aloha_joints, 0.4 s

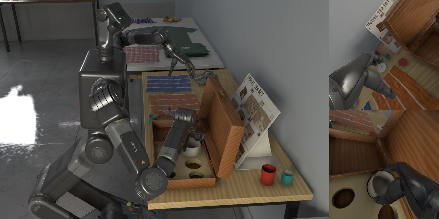R joints 35 41 -41 130 55 -78 16, 360 -83 63, -10 9 -99, 67 74 0, 75, tips 15 1 124, 24 91 125, 6 92 125, -10 43 56, -22 42 51. L joints 86 95 -66 132 89 -66 20, 360 331 222, 0 0 -100, -94 35 0, 96, tips 15 12 123, 21 -106 124, 4 -106 125, -13 -107 122, -28 -104 102. Torso joints 250. Base. Camera 169 -1334 870, 6 89 -45, 100 -7 -1
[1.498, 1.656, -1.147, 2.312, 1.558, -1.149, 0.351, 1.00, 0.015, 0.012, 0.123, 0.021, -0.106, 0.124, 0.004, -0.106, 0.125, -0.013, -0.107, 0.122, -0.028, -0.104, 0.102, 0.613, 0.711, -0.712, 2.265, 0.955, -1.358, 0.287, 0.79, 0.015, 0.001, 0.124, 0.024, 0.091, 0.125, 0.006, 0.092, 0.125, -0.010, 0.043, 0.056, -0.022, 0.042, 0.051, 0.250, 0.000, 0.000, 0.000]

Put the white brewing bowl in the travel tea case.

[1.498, 1.655, -1.147, 2.312, 1.558, -1.150, 0.351, 1.00, 0.015, 0.012, 0.123, 0.021, -0.106, 0.124, 0.004, -0.106, 0.125, -0.013, -0.107, 0.122, -0.028, -0.104, 0.102, 0.596, 0.714, -0.717, 2.255, 0.943, -1.337, 0.275, 0.63, 0.017, 0.033, 0.122, 0.023, 0.075, 0.125, 0.006, 0.077, 0.123, -0.010, 0.043, 0.056, -0.021, 0.041, 0.051, 0.250, 0.000, 0.000, 0.000]
